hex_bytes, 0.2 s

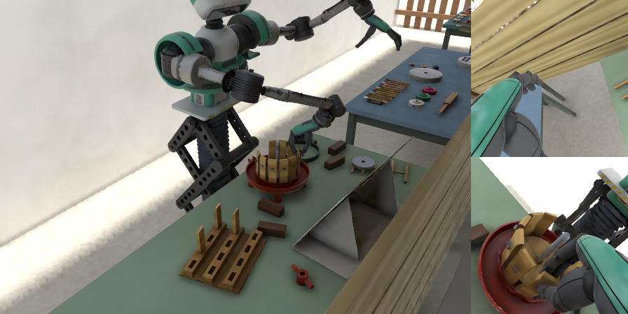R 208 776 1304, -8 100 -5, -95 -6 29, 5, tips 14 35 124, 22 55 126, 5 55 125, -10 43 56, -22 42 51. L 558 502 1642, -1 100 0, -95 -1 31, 96, tips 15 32 111, 21 -125 111, 4 -125 113, -12 -126 108, -30 -122 88. Base. Camera 1695, -2 52 86, 100 3 0

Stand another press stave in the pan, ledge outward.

81C8098437F37C57FDFFF800800800800800800800800800800800800800800800800800800800800800000800800800800800800800800800800800800800800800800800800
